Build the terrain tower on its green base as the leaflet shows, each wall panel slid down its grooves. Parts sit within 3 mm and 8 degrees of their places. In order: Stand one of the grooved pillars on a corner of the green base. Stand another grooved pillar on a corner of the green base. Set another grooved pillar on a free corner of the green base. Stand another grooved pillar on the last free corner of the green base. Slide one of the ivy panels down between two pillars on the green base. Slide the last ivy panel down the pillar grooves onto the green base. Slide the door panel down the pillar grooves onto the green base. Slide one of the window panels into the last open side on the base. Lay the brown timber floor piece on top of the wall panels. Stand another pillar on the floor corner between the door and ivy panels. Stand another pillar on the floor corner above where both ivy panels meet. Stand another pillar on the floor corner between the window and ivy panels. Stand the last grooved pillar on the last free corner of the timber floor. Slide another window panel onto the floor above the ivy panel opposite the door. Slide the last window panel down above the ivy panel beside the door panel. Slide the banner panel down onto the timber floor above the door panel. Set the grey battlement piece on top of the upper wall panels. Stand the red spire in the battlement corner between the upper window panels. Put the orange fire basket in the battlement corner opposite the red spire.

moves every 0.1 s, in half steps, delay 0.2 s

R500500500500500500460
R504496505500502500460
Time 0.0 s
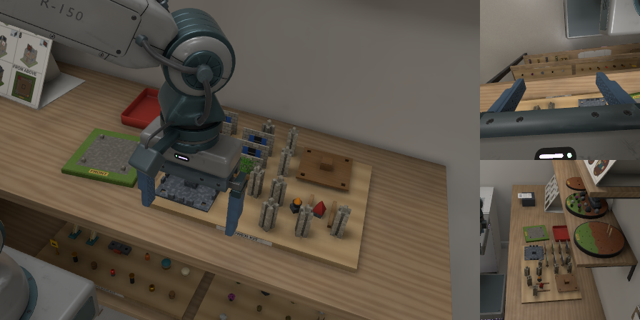C539 R492609352499600500406499535110e413520328

R510492515500504500460
R525502535500508500468
R540520557500516500500
R551538574500520500500
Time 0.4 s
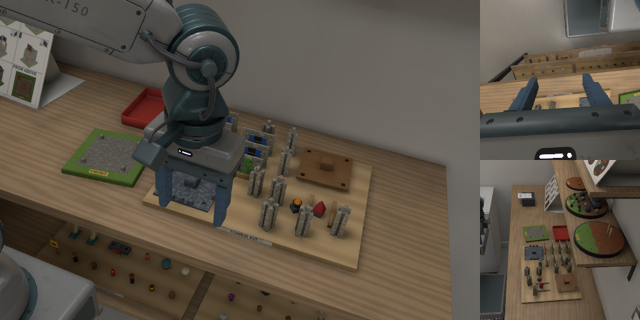C539 R495609355499600500407499538039e416520331

R556548581500522500500
R556554581500522500500
R556556581501522497500
R556556581501522497500
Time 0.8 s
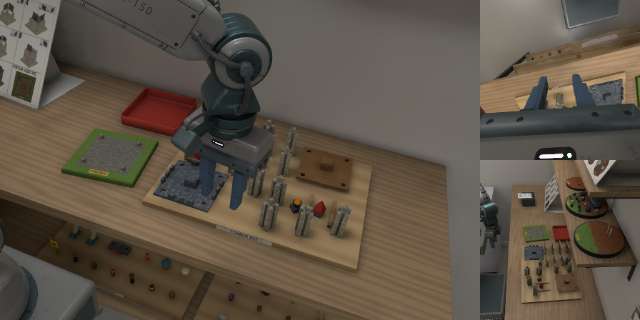C539 R506618371499600500414499551038e430521350

R555556579502522499500
R555558579500522500500
R557558579499522498500
R554558577501520497500
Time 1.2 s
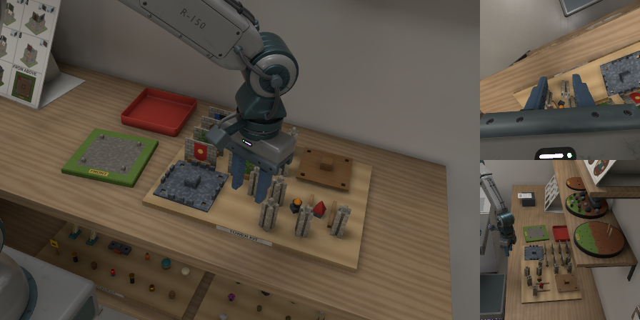C539 R517631388499600500424499564038e444528369

R550558573502518499500
R539550555502516499500
R525538535502510499500
R510522515
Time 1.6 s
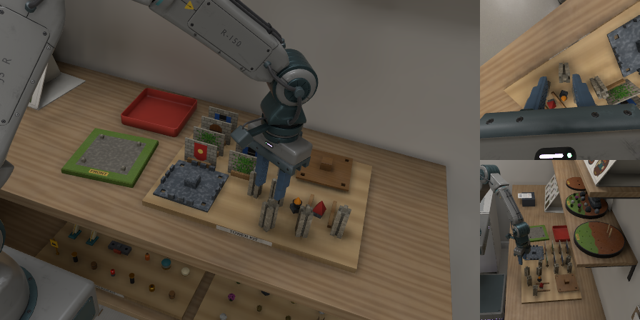C539 R528643402499600500433499574038e455538383

R504508505
hold
hold
R500500500
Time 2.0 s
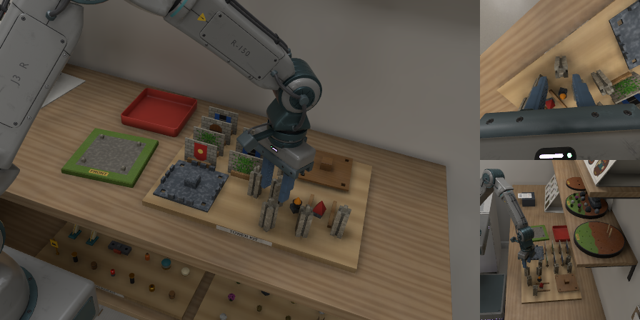C539 R529646404499600501434499575038e457540385

R498512501
R498528501
R496542501
R498548501
R498546501
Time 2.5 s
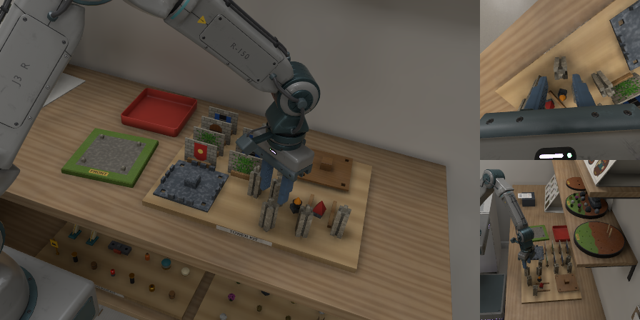C539 R529651404499600501434499575038e458542386

R500538500
R498526501
R500516500
hold
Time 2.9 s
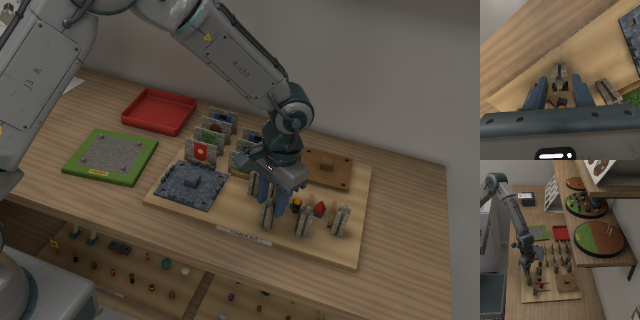C539 R529659405499600501434499575038e461545388

hold
R500500500
hold
R500500500498502501462
hold
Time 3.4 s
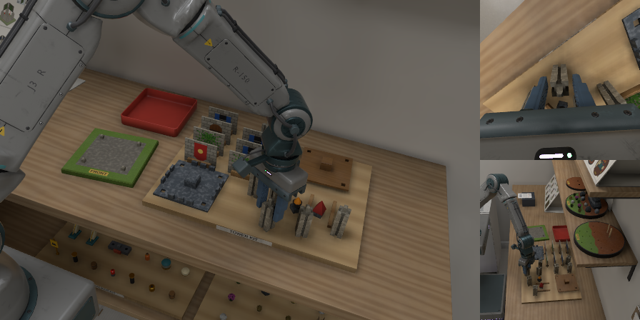C539 R529660405499600501434499575038e462546389

R500500500500500500500
hold
R500500500
hold
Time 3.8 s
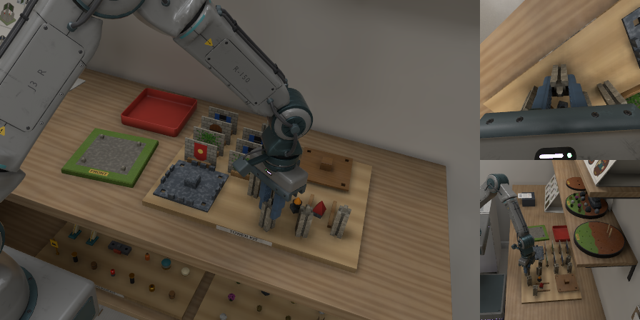C539 R529660405499600500435499576023e462546389

hold
R500492500
R498482501
R486462508500498500500
R471448518500494500500
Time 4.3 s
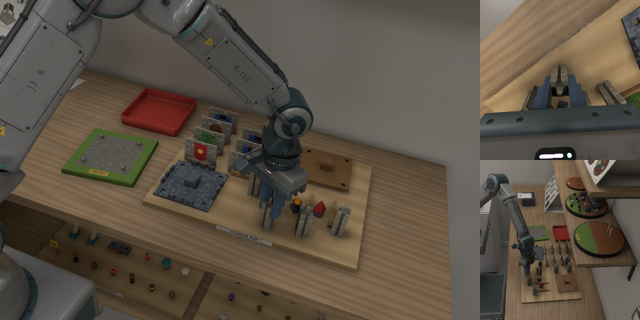C539 R529658405499600500435499576023e461545388

R446448537500490500500e445468496
R423462550500486500500e437468499
R411480559500482500500e440472500
R410492559500482500500e446478500
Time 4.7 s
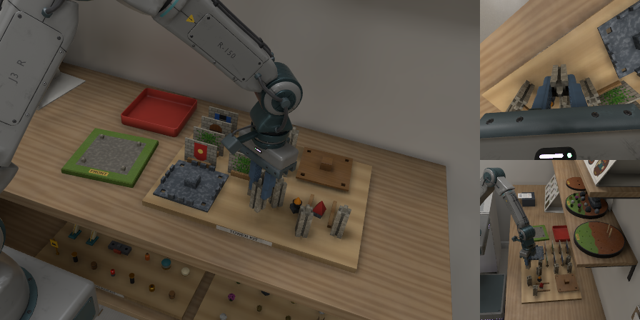C539 R518649411499600500430499571023e450538387

R410500559501482502500e449484503
R408500560501482502500
R408500560500482500500
R408500560500484500500
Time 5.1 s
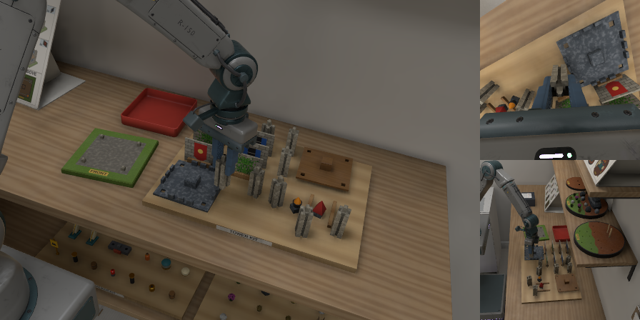C539 R499648424499600500421499561023e440535388

R408502560500484500500
R408502560501482502500
R408502560501482502500
R410500559502482499500
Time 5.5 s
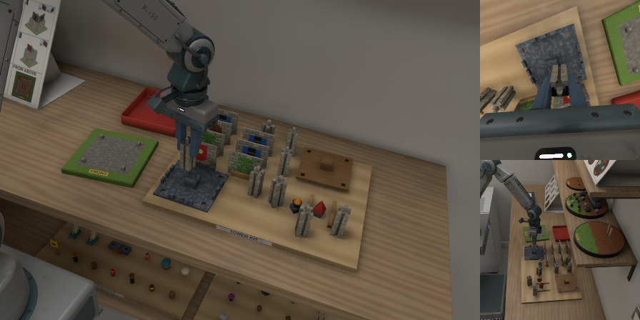C539 R480648437499600500414499551023e431533389

R408500560502482499500
R408500560500482500500
R408502560500482500500
R408502560500482500500
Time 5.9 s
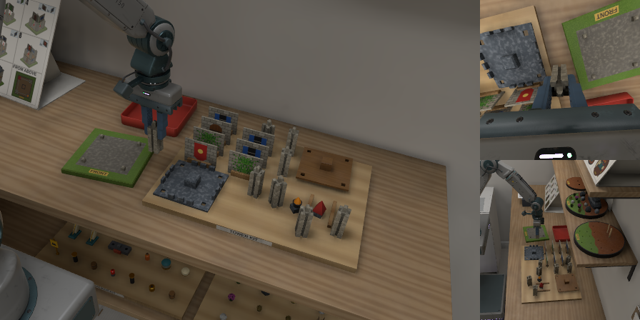C539 R460648449500600500408499539023e423534391

R407502558501482502500
R410506559501484502500e461518526
R415514557502484499500
R423522550502486499500
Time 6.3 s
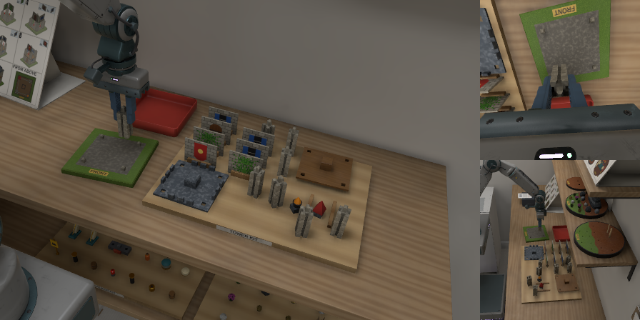C539 R439649463499600500403499526023e416536396

R449524533500490500500
R474524517501494502500
R491516506
R498506501
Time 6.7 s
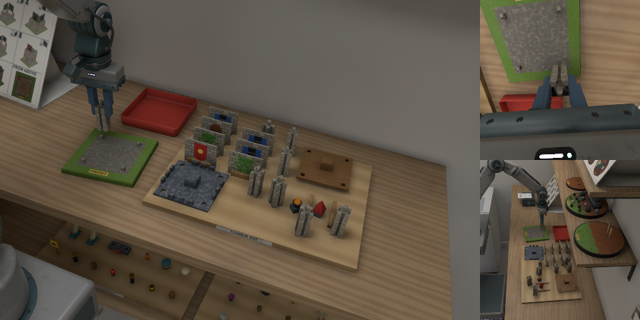C539 R430654469499600501402499520023e411541401

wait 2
R499500498499500498500
R498502494497500499500
R495506493
R496510495
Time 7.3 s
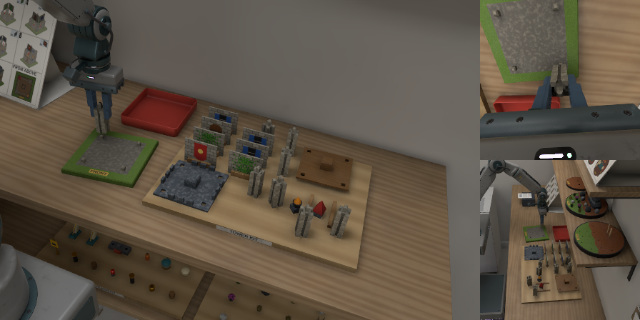C539 R429655469500600501402499520023e411541402

R497510497
R499510498
R502512499
R502512499
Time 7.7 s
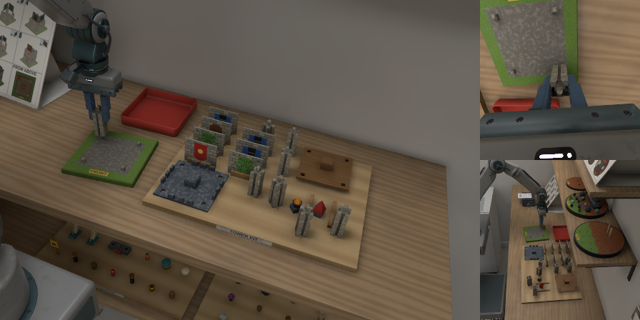C539 R429656468499600500402499520023e410542402

R500512500
R500510500
R501508502
hold
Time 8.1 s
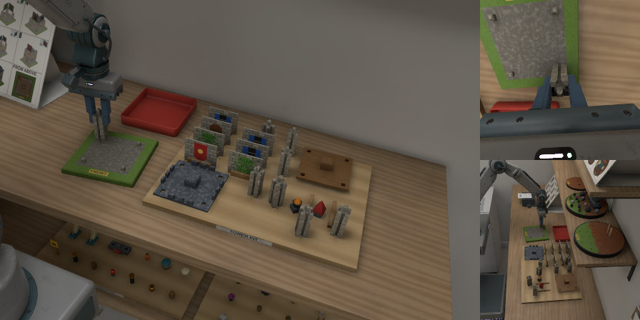C539 R429659468499600500402499520023e411543404

hold
R500502500500500500510
hold
hold
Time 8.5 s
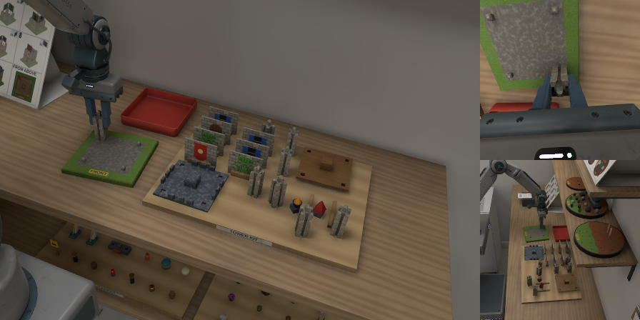C539 R429660468499600499402499520023e411543404

hold
R500498500
hold
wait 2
R500486500
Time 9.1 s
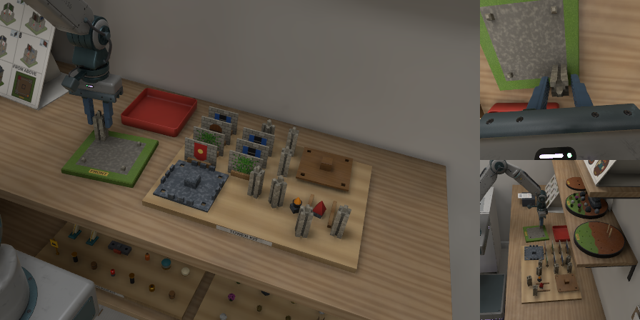C539 R429660468499600499402499520033e411543404

R502470499
R502444499
R507430497
R534434493
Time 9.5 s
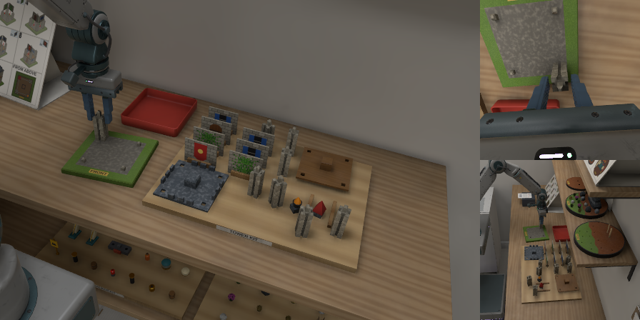C539 R429652468499600500402499519033e411541401

R566452487
R592474483
R603490483
R607500481
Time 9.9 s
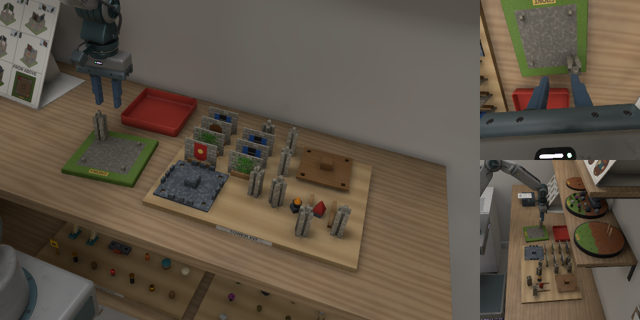C539 R443643466499600500402499519033e416537396

R609502481
R609500481
R608500479e542512509
R609500481
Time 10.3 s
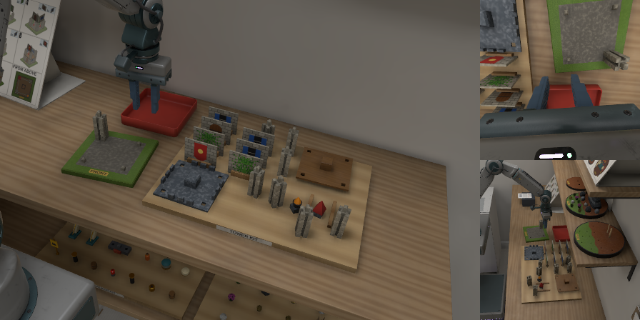C539 R463643462499600500402499519033e426538397

R608502479
R609500481
R609500481
R607500481
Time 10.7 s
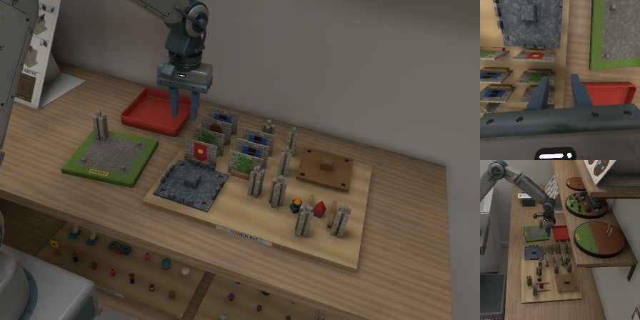C539 R489643457499600500402499519033e436541399

R607502481
R608502479
R609500481
R607500481
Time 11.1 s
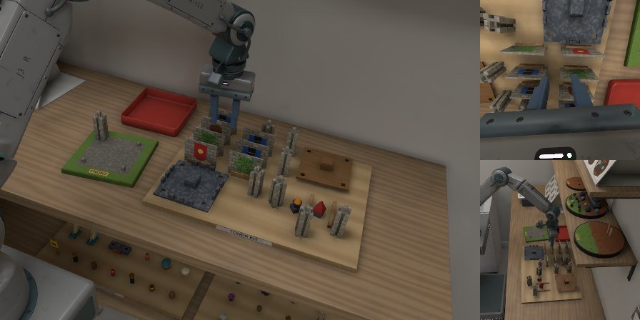C539 R508643454499600500402499519033e449547400

R605502482
R602504481
R592508483
R566514487
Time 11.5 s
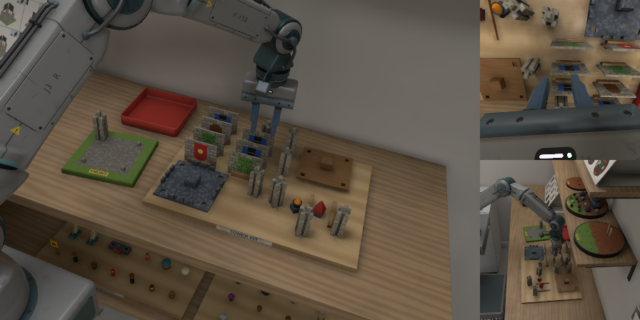C539 R530644450499600500402499519033e463557401

R538516493
R514510499e506516509
Re497506508
hold
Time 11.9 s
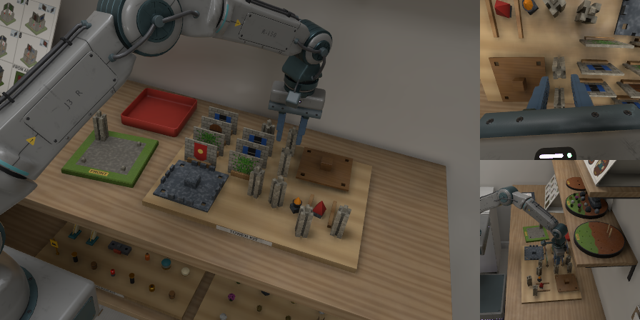C539 R540647448499600500402499519033e470563401

hold
R500512500
R500526500
R498540501500502500500
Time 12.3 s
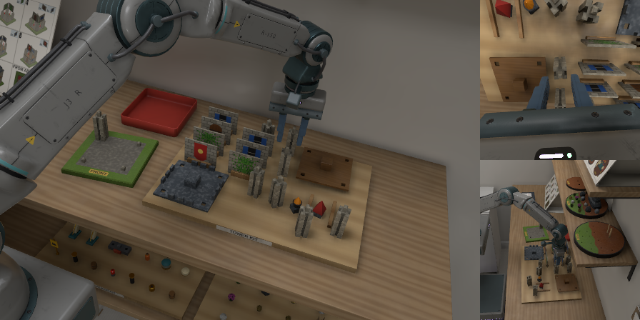C539 R540647448499600501402499519033e470564402

R500544500
R498542501
R500536500
R500526500
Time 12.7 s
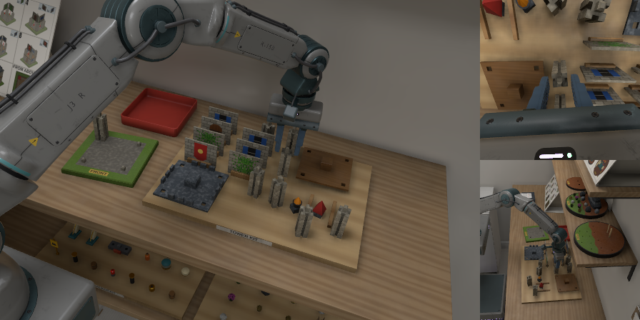C539 R540656448499600500402499520033e471567403

R500516500
R500506500
hold
hold
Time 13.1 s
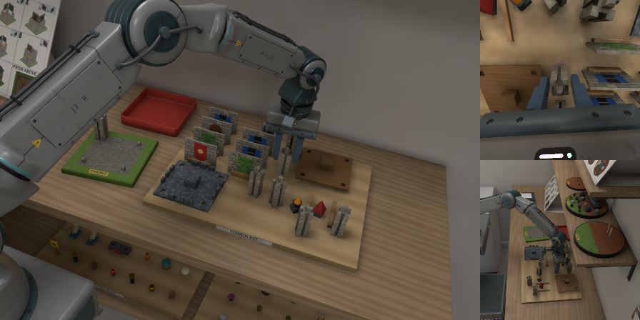C539 R540660448499600501402499520033e471568404

R500500500500500500467
hold
hold
hold
hold
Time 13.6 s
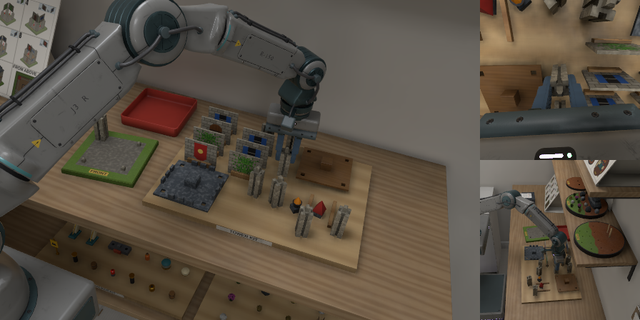C539 R540660448499600501402499520023e471568404

hold
R500496500
R500490500
R499470498
R499444498
R496422500
R487408501
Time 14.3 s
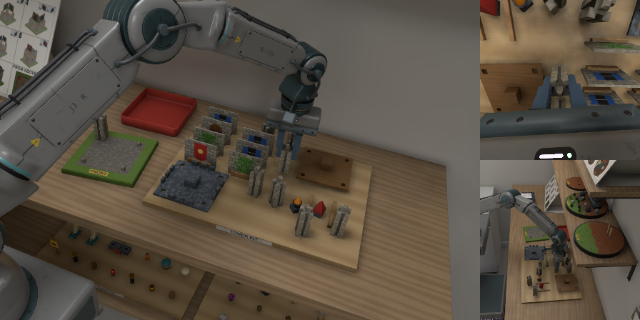C539 R540654448499600501402499520023e470566402

R463416499
R429438496
R402466496
R389486497
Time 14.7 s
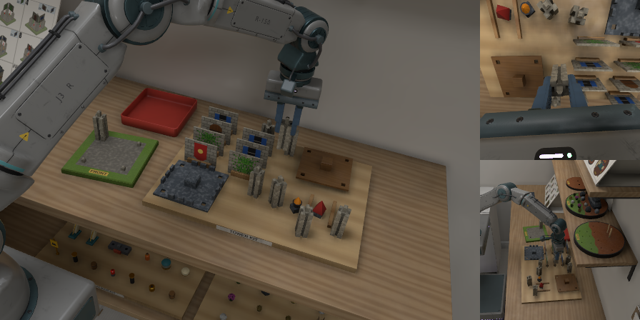C539 R533637448499600501402499520023e463555399

R387500497
R386506496
R386508496
R387510497e434464481
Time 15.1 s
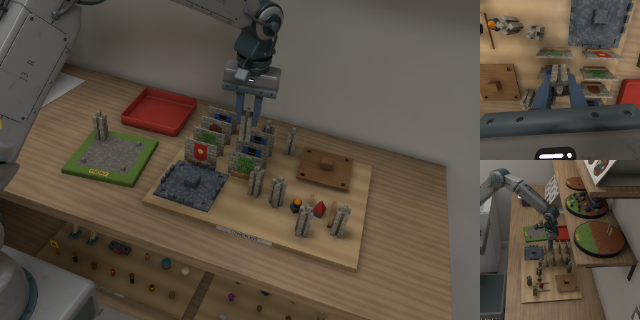C539 R509636447499600500402499520023e447542395

R387510497e436468480
R387510497e442470478
R386508496
R386508496
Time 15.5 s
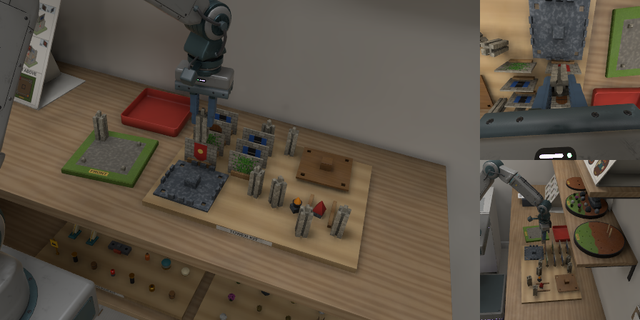C539 R485638446500600500402500520023e434535390

R385508498
R387508497
R387508497
R387508497
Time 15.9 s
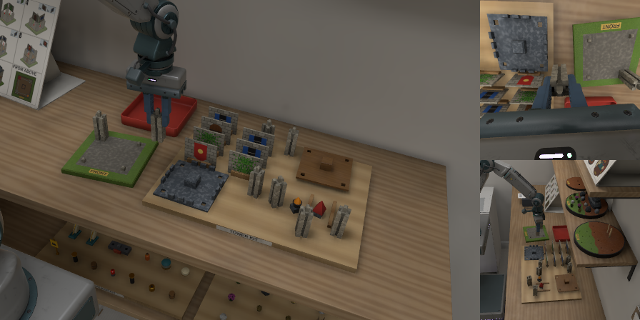C539 R461640446500600500402500520023e424530384

R387512497501498502500
R387520497
R398534497
R412550496
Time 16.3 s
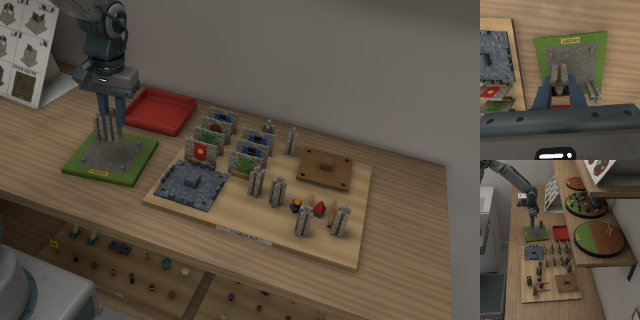C539 R438643445499600500402499520023e416528381

R439556498
R468548500
R491532499
hold
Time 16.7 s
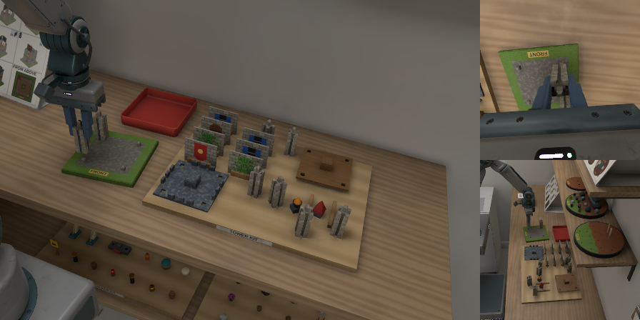C539 R424653445499600500402499520023e412530385

R502502499500500500500
R500498500
hold
R501502502
R500506500
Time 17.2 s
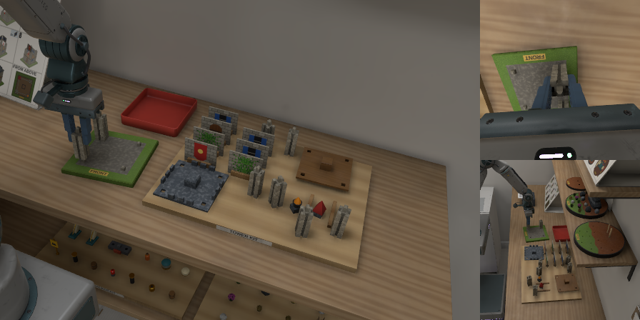C539 R424655445499600500402499520023e412531387

R500510500
R502512499
R502512499
R500512500
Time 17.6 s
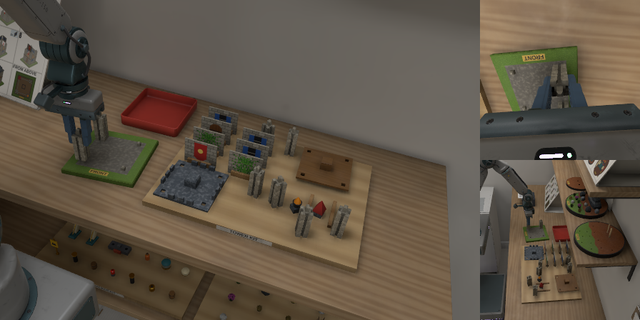C539 R424657445499600500402499520023e412532388

R500512500
R500508500
R500506500
hold
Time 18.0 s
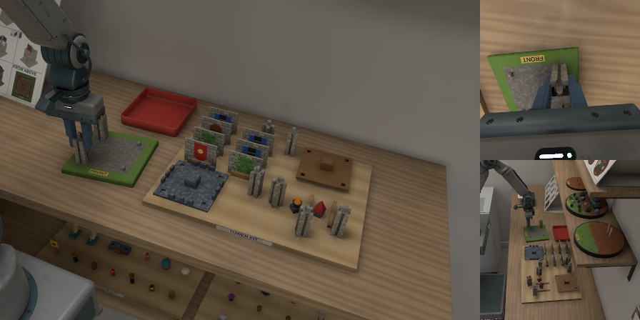C539 R424659445499600500402499520023e412533390

hold
R500500500500500500510
hold
hold
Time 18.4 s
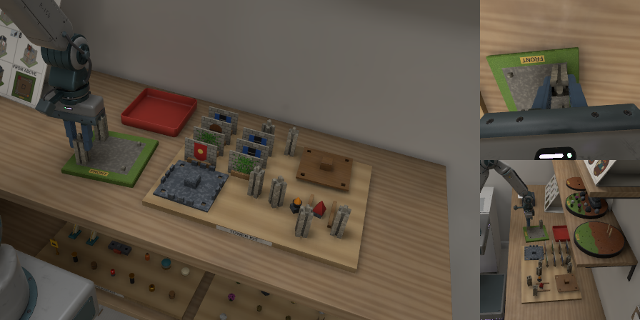C539 R424659445499600500402499520031e412533390

hold
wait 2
R500486500500500500505
R500468500
R502444499
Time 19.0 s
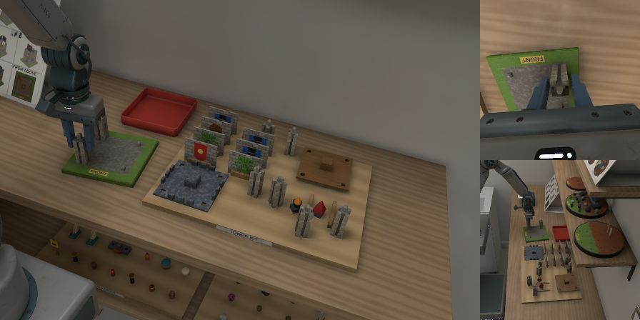C539 R424659445499600499402499520037e412532389

R509430496500498500500
R538436492500494500500
R567454484500490500500
R591476481498488501500e525494486
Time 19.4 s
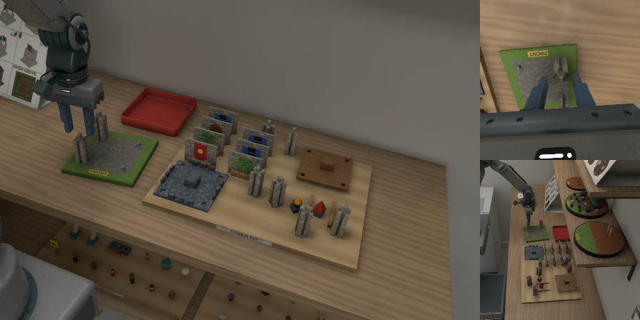C539 R429645444499600500401499517038e413528380

R601492479500486500500
R608500479500484500500
R610502478500484500500
R610502478499484498500
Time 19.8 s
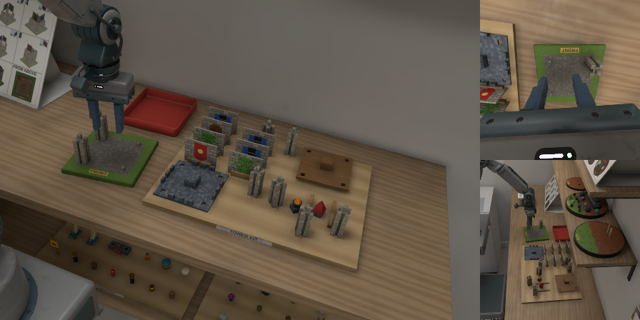C539 R450643439499600500400499506038e420527379

R607502477499484498500
R607502477500484500500
R609502476500484500500
R610502478499484498500
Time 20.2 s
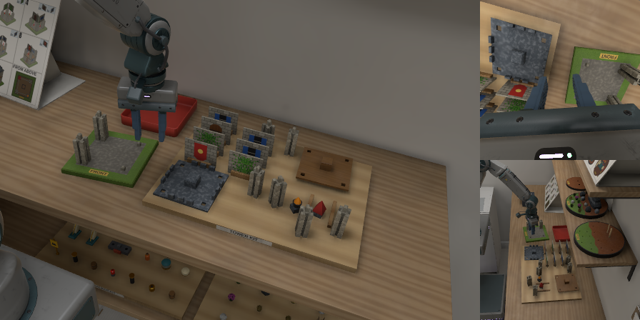C539 R470643435499600500400499496038e429529381

R608502479499484498500
R607502477500486500500
R607502477500486500500
R608502479500484500500
